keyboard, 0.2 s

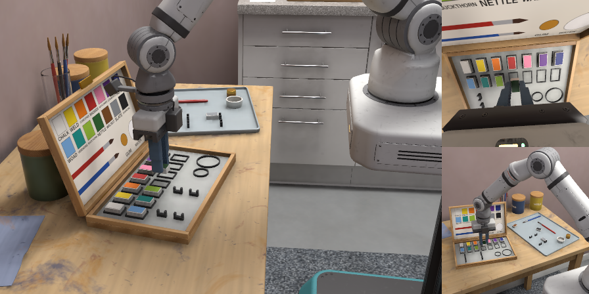R -121 503 906, 1 100 1, 29 -1 96, 18. Base. Camera 562, 0 46 89, 100 1 0

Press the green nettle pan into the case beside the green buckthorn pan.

> a2 f7 s4 x18
